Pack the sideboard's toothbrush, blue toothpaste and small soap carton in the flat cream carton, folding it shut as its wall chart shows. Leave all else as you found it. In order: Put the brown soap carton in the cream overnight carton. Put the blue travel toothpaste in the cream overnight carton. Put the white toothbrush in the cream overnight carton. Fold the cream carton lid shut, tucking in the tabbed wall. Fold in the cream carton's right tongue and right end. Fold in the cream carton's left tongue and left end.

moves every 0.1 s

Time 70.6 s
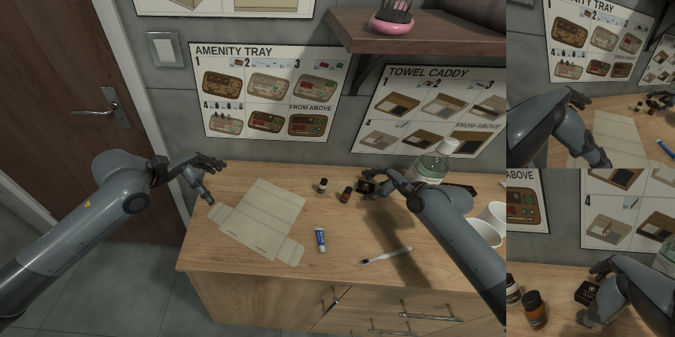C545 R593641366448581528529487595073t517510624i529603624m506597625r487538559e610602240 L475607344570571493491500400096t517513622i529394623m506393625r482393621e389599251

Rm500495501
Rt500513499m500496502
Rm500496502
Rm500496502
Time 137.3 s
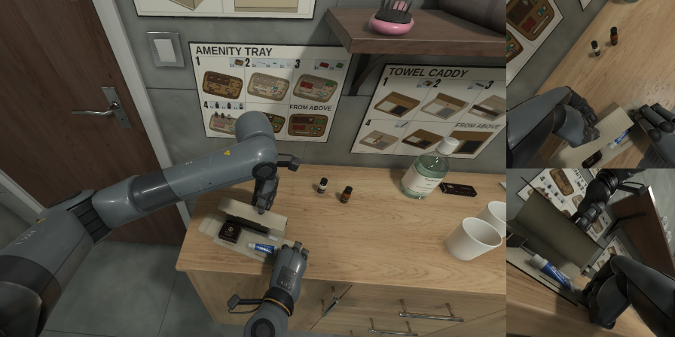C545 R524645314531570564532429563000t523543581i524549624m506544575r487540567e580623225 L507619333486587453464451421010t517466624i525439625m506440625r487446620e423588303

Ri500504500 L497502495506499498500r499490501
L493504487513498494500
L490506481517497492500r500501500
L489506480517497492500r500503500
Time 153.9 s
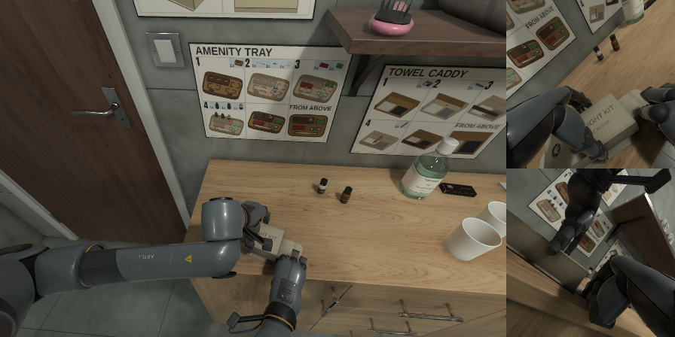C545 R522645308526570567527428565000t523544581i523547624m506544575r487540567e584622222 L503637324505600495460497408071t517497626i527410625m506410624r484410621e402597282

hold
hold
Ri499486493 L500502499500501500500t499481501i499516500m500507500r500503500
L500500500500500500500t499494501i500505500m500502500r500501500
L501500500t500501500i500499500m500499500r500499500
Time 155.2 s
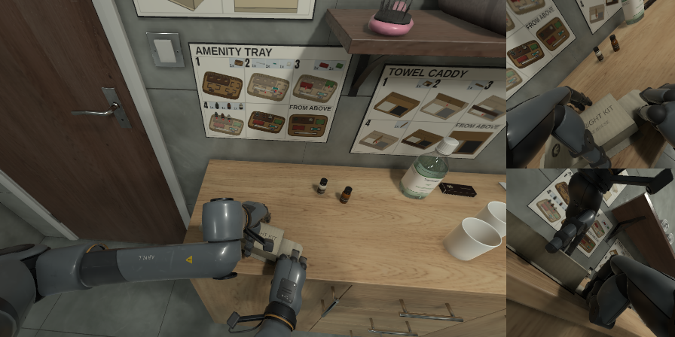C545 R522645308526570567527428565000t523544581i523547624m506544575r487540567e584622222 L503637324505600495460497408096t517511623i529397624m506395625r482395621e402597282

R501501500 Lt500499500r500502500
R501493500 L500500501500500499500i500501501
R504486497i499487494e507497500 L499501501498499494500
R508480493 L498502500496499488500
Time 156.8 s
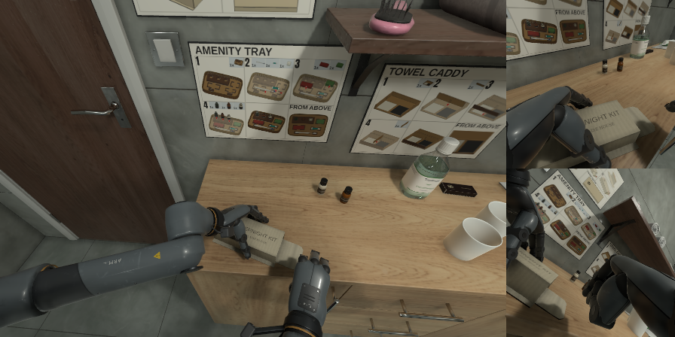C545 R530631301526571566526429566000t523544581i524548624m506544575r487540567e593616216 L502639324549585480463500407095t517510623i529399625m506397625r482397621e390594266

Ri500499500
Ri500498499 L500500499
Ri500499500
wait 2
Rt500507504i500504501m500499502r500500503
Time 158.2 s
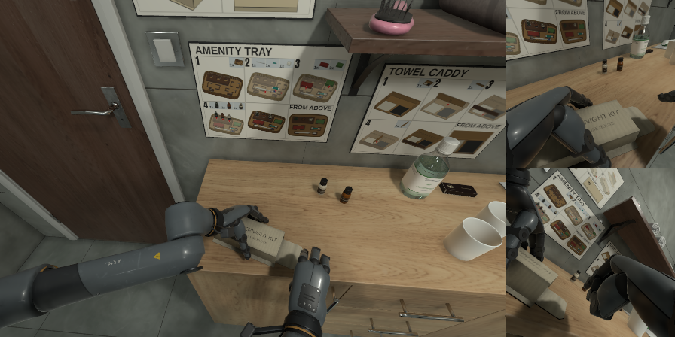C545 R530631301526571565526429566000t524555590i525567628m506548587r487543579e593616216 L502639324549585480463500407095t517510623i529399625m506397625r482397621e390594266

Rt501506504i500504500m500502504r500503505
Rt500504505i500504500m500501503r500503505
Rt499501506i500504500m500500503r500503505
Rt501508500i500504500m500496500r500496500
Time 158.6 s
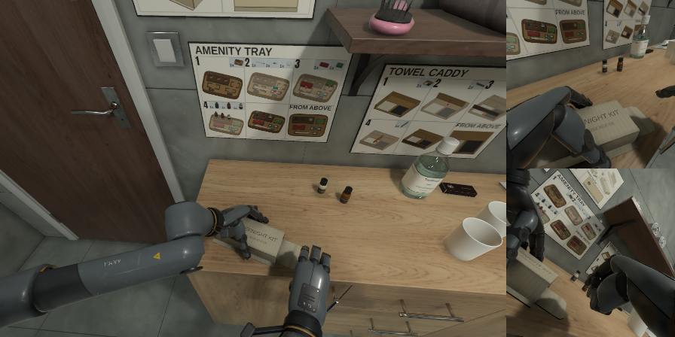C545 R530631301526571565526429566000t524560595i526573628m506550592r487546586e593616216 L502639324549585480463500407095t517510623i529399625m506397625r482397621e390594266

Rt501506503i500504500m500500503r500499502
Rt498496508i500504500m500501503r500504505
Rt497492510i500504500m500502504r500504505
Rt497491510i500504499m500501503r500504505
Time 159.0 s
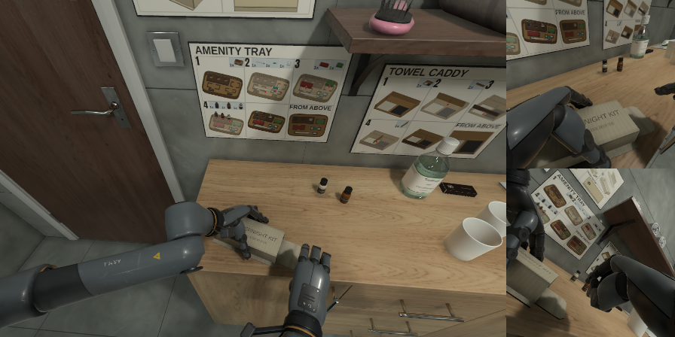C545 R530631301526571565526429566000t523560603i526578628m506550595r487548590e593616216 L502639324549585480463500407095t517510623i529399625m506397625r482397621e390594266

Rt498493508i500504499m500500503r500504505
Rt498493507i500504499r500504505
Rt498493507i500504499m500500503r500505504
Rt498494506i500502499m500500503r500505504
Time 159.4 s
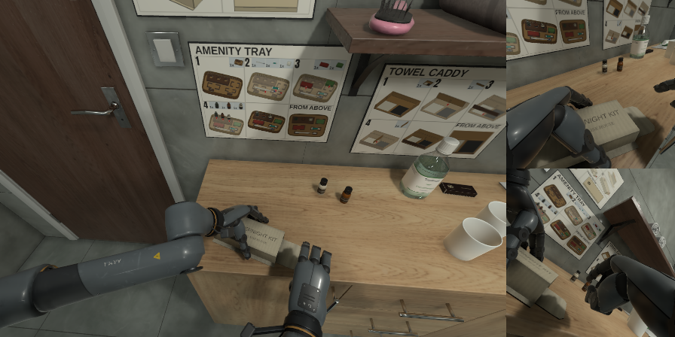C545 R530631301526571566526429566000t520551613i527583627m506550599r486552596e593616216 L502639324549585480463500407095t517510623i529399625m506397625r482397621e390594266

Rt499495505i500500499r500505504
Rt499495505i500498500m500500503r500504504
Rt499496504i500497500m500501503r500503503
Rt499496504i500497499m500501503r500502503
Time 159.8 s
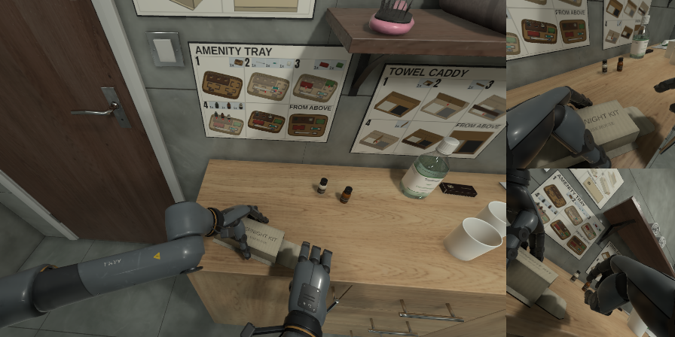C545 R530631301526571565526429566005t518544620i527581627m506551603r486558601e593616216 L502639324549585480463500407095t517510623i529399625m506397625r482397621e390594266

Rt499495503i500498499m500501503r500502503 Lt500495501i500501500m500503500r500502500
Rt499495503i500498499m500501503 Lt500489501i499507500m500508500r501508500
Ri500497499m500501503r500502502 Lt500486500i499509499m500512500r501512500
Ri500496499m500501503r500501502 Lt500489500m500512500r501512500
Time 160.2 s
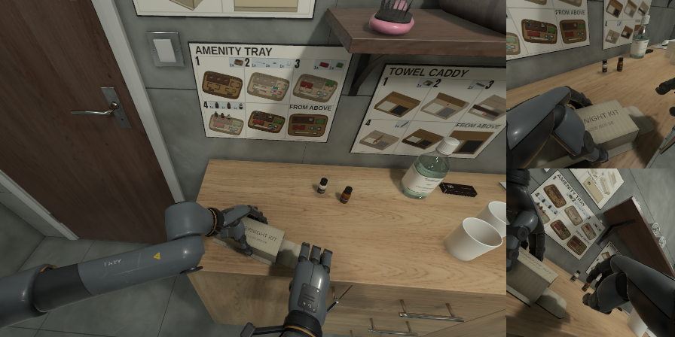C545 R530631301526571565526429566010t517538624i526578625m506552607r486560604e593616216 L502639324549585480463500407074t517498624i528408625m506407625r483406621e390594266

Rr500501502 Lt500490500i499507499m500512500r501512500
Rm500501503r500501502 Lt500495500i500501500m500501500r500501500
Rr500501502 Lt500485501i500503501m500501500r500501500
Rm500501503r500501502 Lt501476500i500507501m500502500r500501500
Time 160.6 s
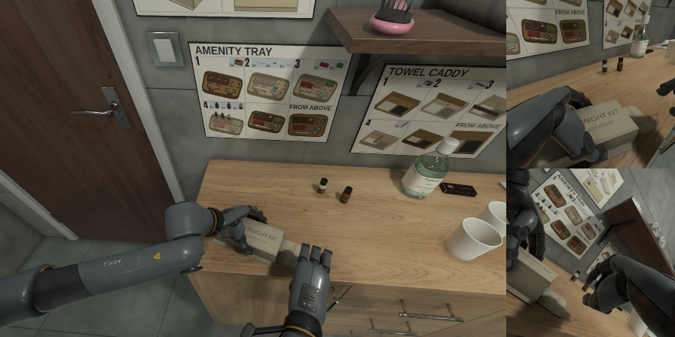C545 R530631301526571566526429566010t517538624i526576625m506553611r486562607e593616216 L502639324549585480463500407072t517497624i528408625m506408625r483408621e390594266

R500500500500498500500m500501503r500501502 Lt501476499i499510501m500505500
R500499497501492500500r500502502 Li499512501m500507500
R501499494502485501500m500501503r500502502
R502500493502482502500m500502503r500502502 L500500500i499512500
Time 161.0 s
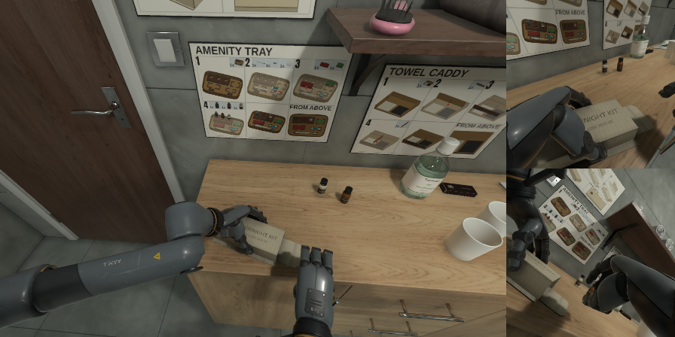C545 R530631299516570570517428568010t517538624i526576625m506554614r486564610e600612216 L502639324549585480463500407071t517495624i528408625m506407625r483407621e390594266

R501500493502481502500r500501502e537467507 Lt500479499m500507499
R500500493502481501500m500502503r500501502e535465510
R501499494502481501500r500501502
R501499494502481501500m500502502r500502502
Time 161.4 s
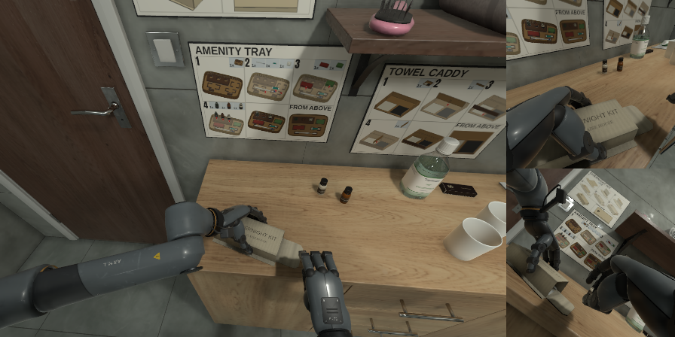C545 R529630297494568573499427568012t517538624i526576625m506557618r486565612e614597219 L502639324549585480463500407071t516496624i528409625m506408624r483407621e390594266

R502500494502481501500m500502502r500502502 L500499501500501500500
R502500495502482501500m500502502r500502502 L500496503500506500500
R501499496502481502500m500502502r500502502 L500492506500512500500
R501499497502481502500m500501502r500502502 L500493508500515500500
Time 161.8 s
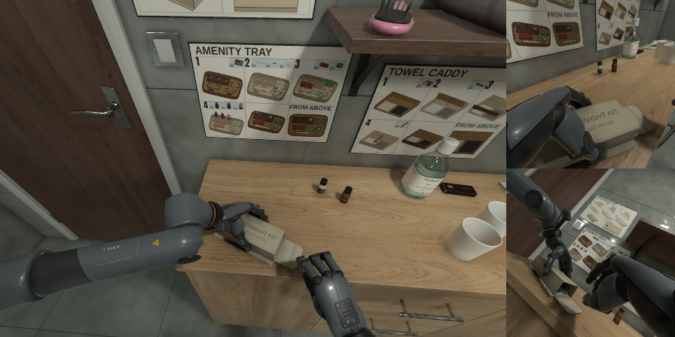C545 R529630294473565571482424563013t517538624i526576625m506559620r485568615e623581224 L502637326546585475452500412071t516496624i528409625m506408624r483407621e389590270

R501500497502481501500m500501502r500502502 L500497508500517500500
R501500497502481501500m500501502r500502502 L500499507500518500500
R502500497502481502500m500502502r500502502 L499499507500517500500
R502500497502481502500m500502502r500502502 L499499508500517500500
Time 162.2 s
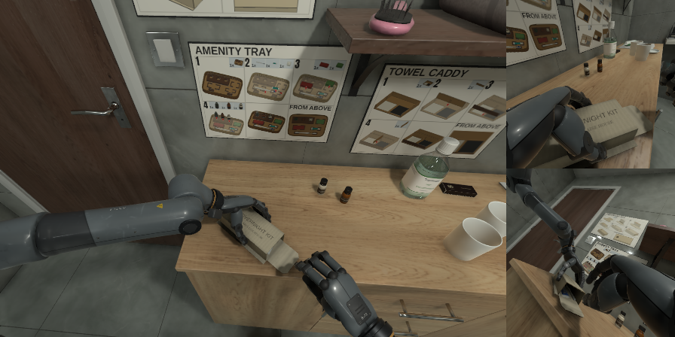C545 R529630292453562563467422553014t517538624i526576625m506561623r485571618e627569229 L501637328538585464431500427071t516496624i528409625m506408624r483407621e389579281

R501500497502483501500m500502502r500502502 L500499507499516500500
R501500499501489500500r500503502 L501498504499511500500
Rr500503502
Rr500503501
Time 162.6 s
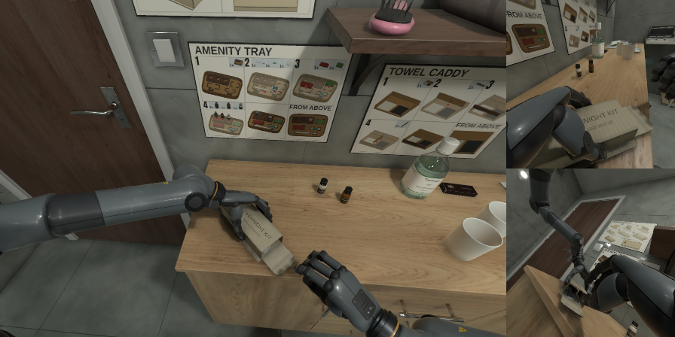C545 R529630291445561557461421547014t517538624i526576625m506563625r485574620e628563231 L501637329533585459423500437071t516496624i528409625m506408624r483407621e392575287

R499499499r500502501
hold
hold
R495508503505500505500 L500488500
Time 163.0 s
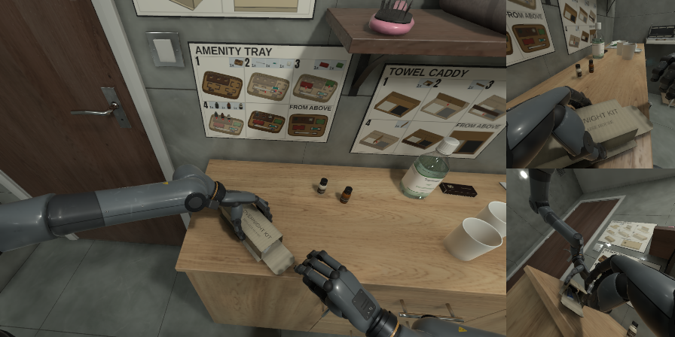C545 R529630292445561557461421547014t517538624i526576625m506563625r485576621e628563232 L501636329533585459423499437071t516496624i528409625m506408624r483407621e392575287

R489515504511501509500 L500476500t502478499
R487517505513501510500 L500471500
R488516505512501509500 L500473500
R493510503507501506500 L500483500
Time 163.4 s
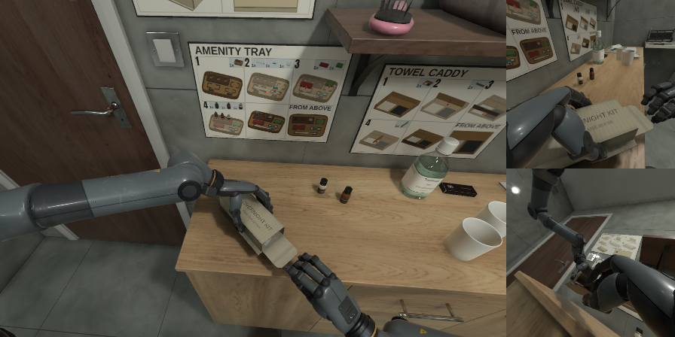C545 R523637294438541567474409532014t517538624i526576625m506563625r485576621e623581235 L501625329533585459423500436071t517496624i528409625m506408624r483407621e390571287

hold
L500499500
hold
R500500500
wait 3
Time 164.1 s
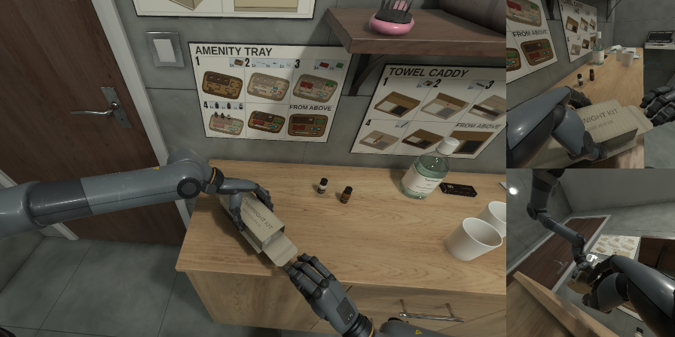C545 R523637294438541567475409532014t517538624i526576625m506563625r485576621e623583235 L501624329533585459423500437071t517496624i528409625m506408624r483407621e390570287

hold
R499499499
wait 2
R500500500
hold
R499500502
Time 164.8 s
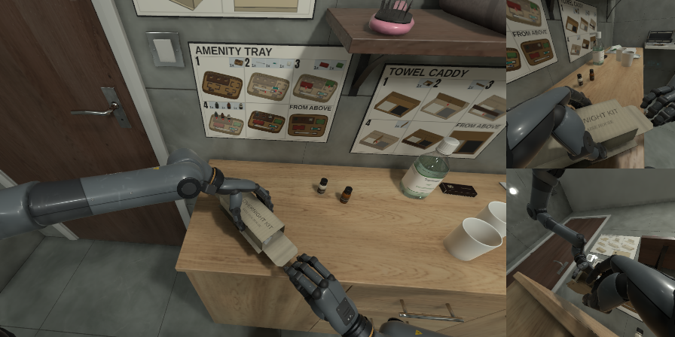C545 R523637294438541567475409532014t517538624i526576625m506563625r485576621e623583235 L501624329533585459423500437071t517496624i528409625m506408624r483407621e390570287

R498500504
R497500506
R496500507
R497500505
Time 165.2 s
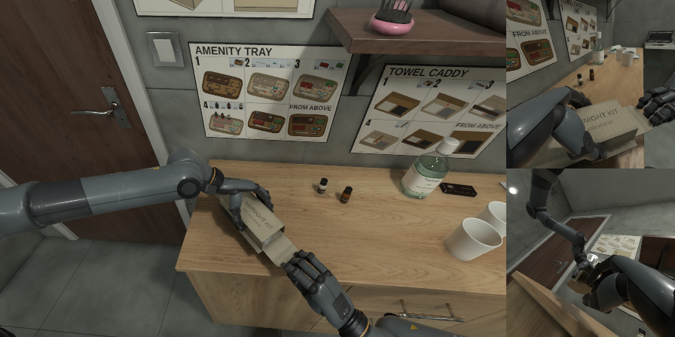C545 R521637297438541567475409532014t517538624i526576625m506562624r485576621e622584236 L501624329533585459423500437071t517496624i528409625m506408624r483407621e390570287

hold
R499499501m500501500 L500502499
R499498501499500499500m500502501 L500505499
R499499502498500498500m500503501 L500509499
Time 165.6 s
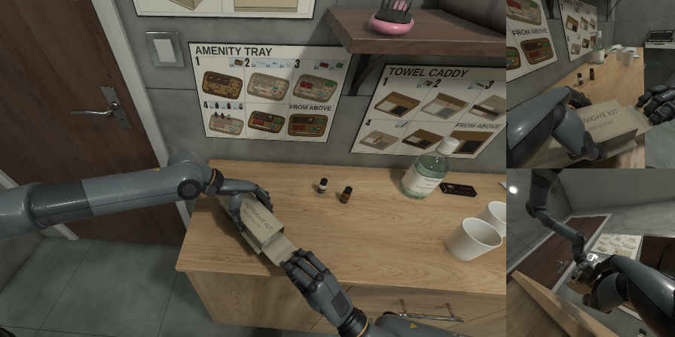C545 R521637297438542567474409533014t517538624i526576625m506562624r485576621e622584236 L501626329533585459423500436071t517496624i528409625m506408624r483407621e390570287

R499502502497500498500m500505502 L500512499e502503501
R498505502496500497500m500506502 L501515499e502504501
R497506503496500497500m500507502 L501516499
R497506504496500497500m500506502 L501517499
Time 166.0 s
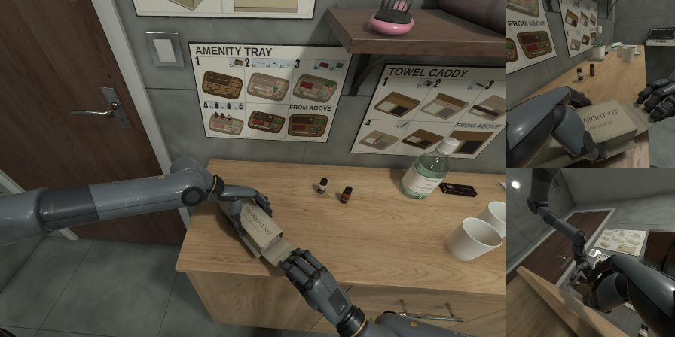C545 R520639298440548565471412538015t517538624i526576625m506565625r485576621e622584236 L501632330533585459423500436071t516496624i528409625m506408624r483407621e391572287

R497507504496500497500 L501517498
R496507505497500497500m500502502 L500516498
R496506506497500498500i500499500m500498501 L501515498
R497504505i500498500m500495499 L501510499
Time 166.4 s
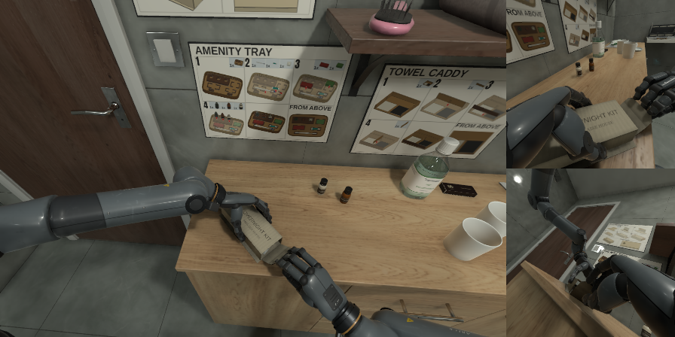C545 R519641300442552562468415541016t517538624i526576625m506564626r485576621e622585237 L501639329533585459423500436071t516496624i528409625m506408624r483407621e393576287

Rm500493497 L500505499
Ri500497500
R499502501m500500499
Rm500503501r500501500
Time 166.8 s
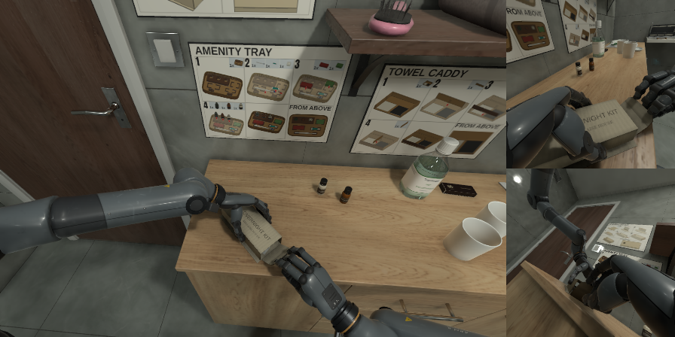C545 R519641300442552562468415541013t517538624i526575625m506560624r485576621e621585238 L501639330534585459423500436071t516496624i528409625m506408624r483407621e393576287

Ri500500501
Ri500501501m500502501
Ri500502501
Ri500502500
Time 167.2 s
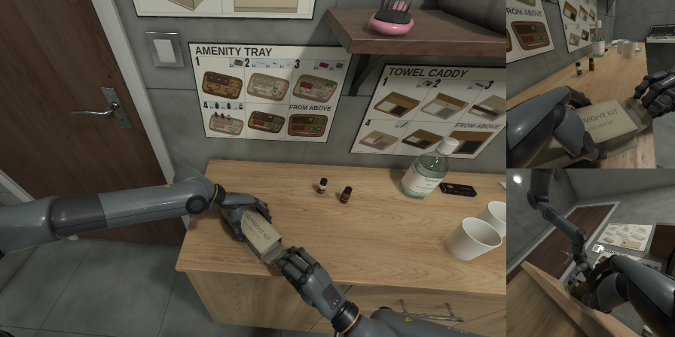C545 R519641300441552562468415541015t517538624i526576625m506563625r485577621e621585238 L501639330534585459423500436071t516496624i528409625m506408624r483407621e393576287

Ri500501499
Ri500502499r500499500
R499501502500500499500i500500499
R496501504501500500500i500499500r500498500
R494502507502500501500i500497500
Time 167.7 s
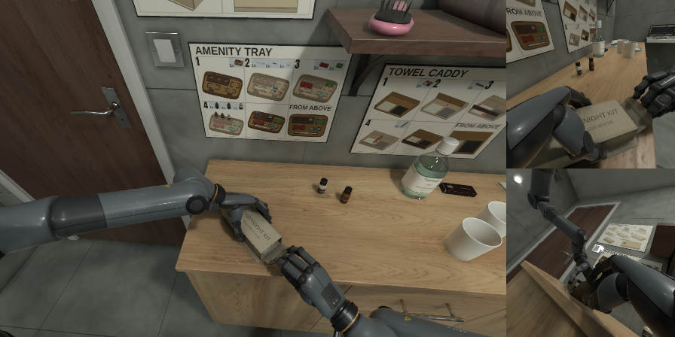C545 R518641300442551563468414540015t517538624i526577624m506563625r485576621e621586238 L501639330533585459423500436071t516496624i528409625m506408624r483407621e393576287

R493503508502500501500i500496501r500498500
R492503508502500501500r500498500
R493501508502500502500i500496501m500502500
R494501507i500499500m500504501r500501500 Lt503478499r500504501
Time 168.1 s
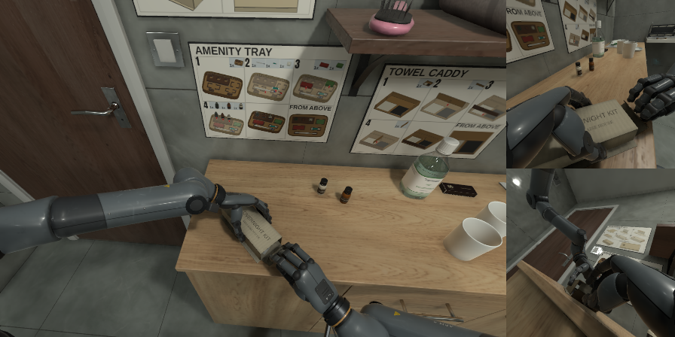C545 R516642303440548565470412537013t517538624i526574625m506562624r485574621e619590240 L501639330534585459423500437071t516496624i528409625m506408624r483407621e393576287

R494500507501500501500i500501500m500505502
R495499506i500502500
Ri500502500m500501502
Rm500497500 Lr499503500
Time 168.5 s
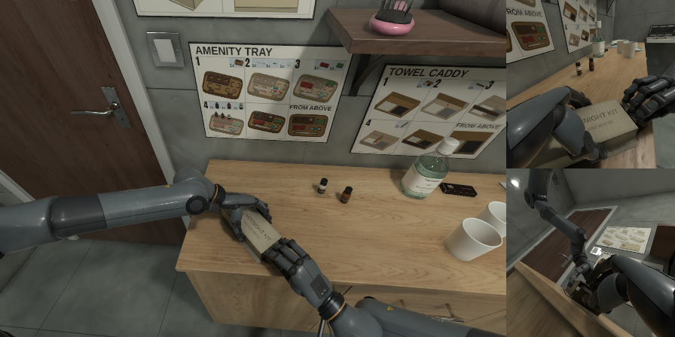C545 R514642306440546565471411536016t517538624i526575625m506567626r485576621e618591241 L501639330534585460423500437071t517496624i528409625m506408624r483407621e393576287

Rt500502499m500494499
Rt500503499m500492497
R500500501m500492497
Rt500504498m500494497
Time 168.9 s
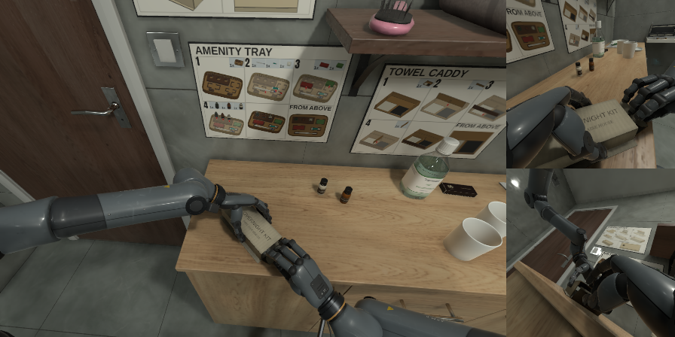C545 R514642306440546565471412536013t517538623i526575625m506561625r485576621e618591241 L501639330534585460423500436071t517496624i528409625m506408624r483407621e393576287

Rm500497498
R500500500t500505498m500501499
Rt501506498m500504500
hold
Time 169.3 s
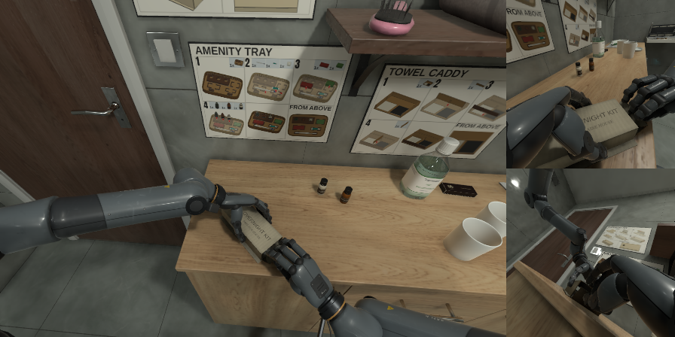C545 R514642306440546565471412536012t517541622i526575625m506562624r485576621e618591241 L501639329534585460423500436071t517496624i528409625m506408624r483407621e393576287

hold
Rt500496502m500499501
Rt500494503m500497501
Rt500493503m500496501
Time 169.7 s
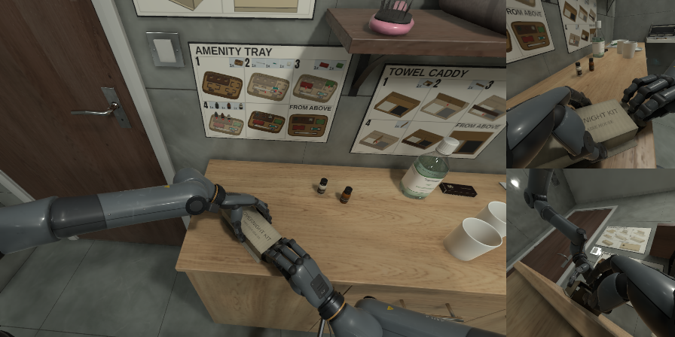C545 R514641306440546565471411536014t517539623i526575625m506563625r485576621e618591241 L501639329534585460423500436071t517496624i528409625m506408624r483407621e393576287

R498499502m500496500
R497498504t499500500
R496498505t500503499m500500499
R496497505499500499500t499502499m500503499
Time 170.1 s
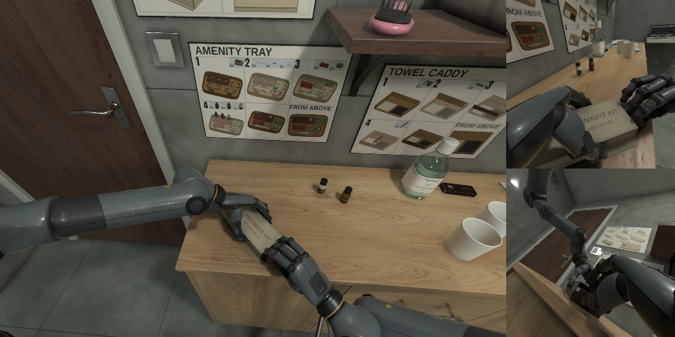C545 R513641307440546565471411537016t517536625i526575625m506560625r485576621e617592242 L501639330534585460423500436071t517496624i528409625m506408624r483407621e393576287

R497494504498500498500t498501499m500504499 Lt501479499i500511501m500507500r500504500
R498491503497500498500t498501499m500505499
R498491503t499503499m500503500
R498491504t501506498m500500501
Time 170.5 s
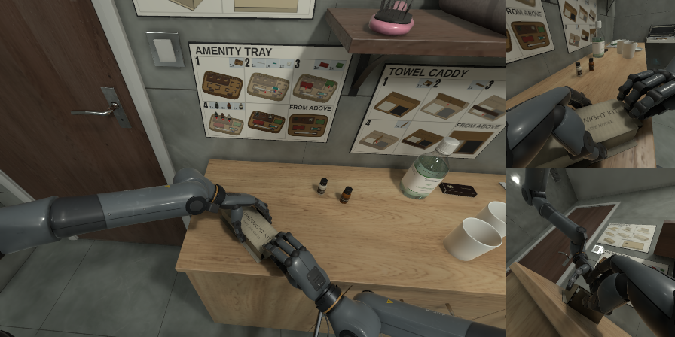C545 R512638308441550564469414539019t515535624i526575625m506566624r485576621e618590242 L501639329534585459423500436071t517496624i528409625m506408624r483407621e393576287

R497494505t503508498m500498501
R495496506t504509498m500497500
R494497507t505510497m500498500
R494499506t505510497
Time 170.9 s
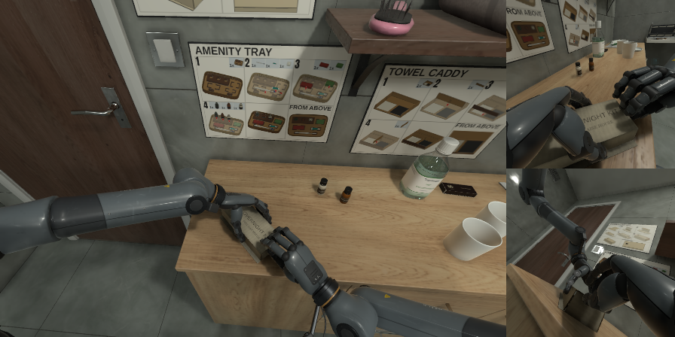C545 R510636311441550564469414539012t518541623i526575625m506563624r485576621e618591243 L501639330534585459423500437071t516496624i528409625m506408624r483407621e393576287

R496500504t503507497
Rt501506498
Rt498504498 L502502498500500500500
Rt496503499
Rt495502499
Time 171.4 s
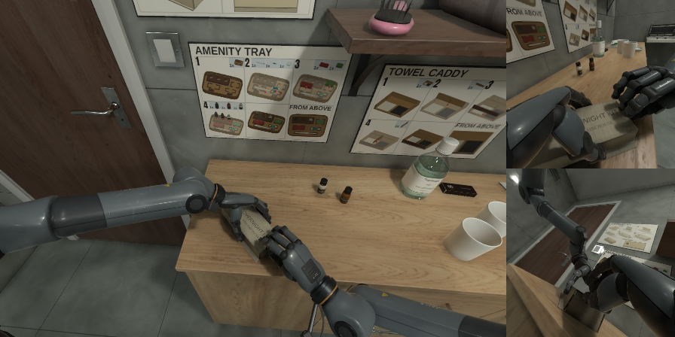C545 R509636311441550563469414539011t518542622i526575625m506563625r485576621e617591244 L501639330533585459423500437071t515496624i528409625m506408624r483407621e393576287

R501496500t496501499
R507488493t497500500
R512481488499500500500t501500500
R514480490496502501500t503499501
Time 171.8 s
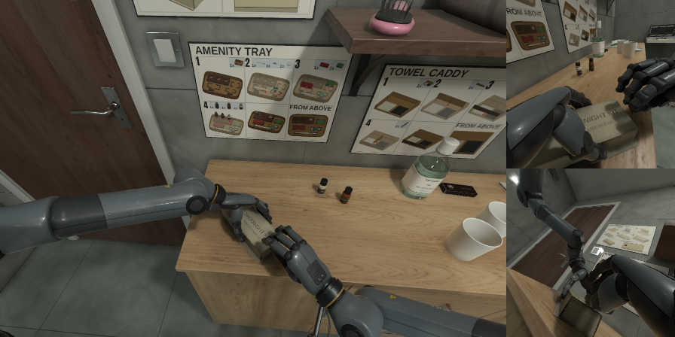C545 R512632308441550563469414540011t514541622i526575625m506563625r485576621e620587241 L501639329534585459423500437071t517496624i528409625m506408624r483408621e393576287

R514482498492503502500t503498501 L500501499500498500500
R511487506487505502500t501498501 L500500501499491500500
R508490512484506502500 L500498502500485501500
R507493515483507502500 L500497501500483501500
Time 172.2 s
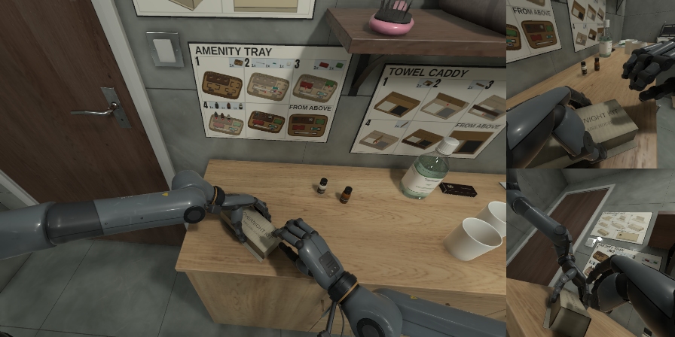C545 R517626310444560557474422557014t516539623i526575625m506563625r485576621e624580238 L501639330538585463431500428071t517496624i528409625m506408624r483408621e391577284

R508494516483507502500 L501496501500483500500
R508494517483507502500 L501497501500483500500
R508494519483507502500e502493506 L501498501501482500500
R509495520483508502500e502490511 L501500502501482500500
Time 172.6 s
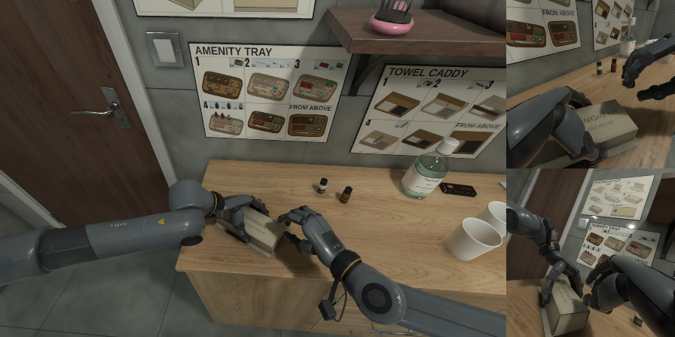C545 R520623317447572545483439577014t516539623i526575625m506563625r485576621e624577238 L502638331546585474452500413071t517496624i528409625m506408624r483408621e390585277

R509496520483508502500e502488514 L501501502500483499500
R509497519483507502500e502485516 L500502502500483500500
R509497519483507502500e502481519 L500503501500482500500
R509497519483508502500 L500503501501482500500
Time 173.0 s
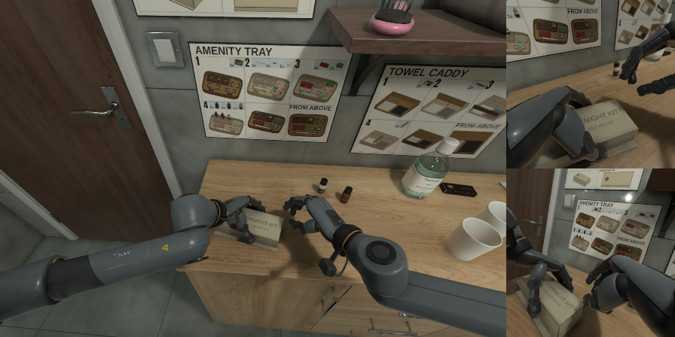C545 R524622325448580531493460591014t516539623i526575625m506563625r485576621e625571245 L502639332551585487476500403071t517496624i528409625m506408624r483408621e393596268

R510497520482508502500 L500502501501485500500
R510497520482507502500 L500501501500492500500
R510498520482507502500 L501501501500497500500
R510499520482507502500
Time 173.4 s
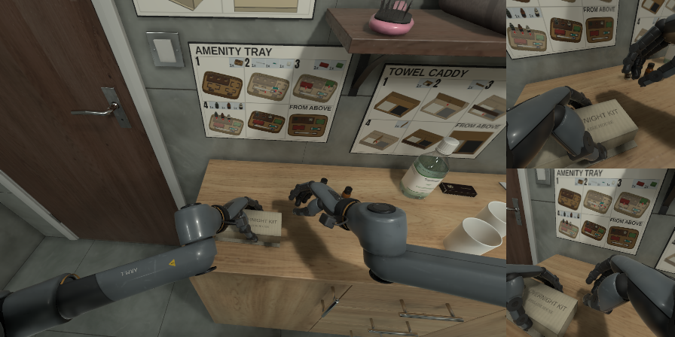C545 R528622333448584514504486599014t516539623i526575625m506563625r485576621e625562253 L502639333553585495490500400071t517496624i528409625m506408624r483408621e396603264

R509499517485507502500 L500500499
R505499509492504501500
R502499502
Lt502478499i500511500m500506500r499504501
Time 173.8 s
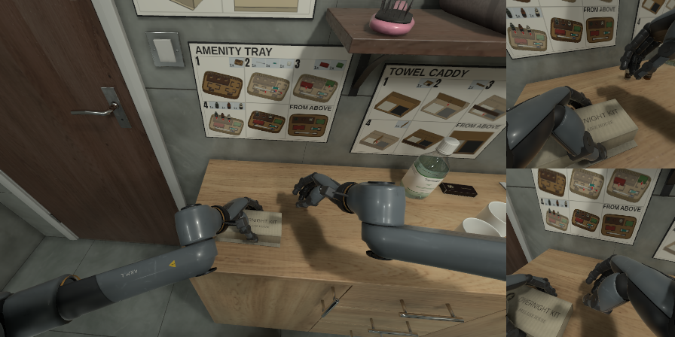C545 R530621337447585505509500600014t516539623i526575625m506563625r485576621e624557257 L502639333553585495490500400071t517496624i528409625m506408624r483408621e396603264

L500500500
Rt500499500i500501500
Rt500492502i501506501m500504501r500501500 Li500511501r499503500
Rt500475503i502517501m500517503r499507501
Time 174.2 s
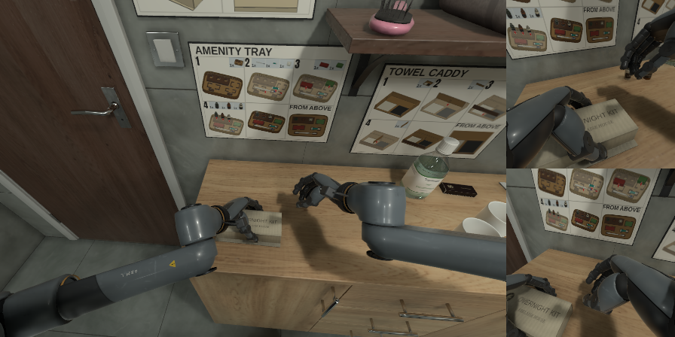C545 R530621337447585506510499600017t516537624i526577625m506564625r485576621e624557257 L502639333553585495490500400071t517496624i528409625m506408625r483408621e396603264

Rt500460501i502522500m500529503r499515501
Rt501458497i502520498m500531500r498524501
Rt501471495i501513497m500527497r498520499
Ri501508498m500517497r499513499
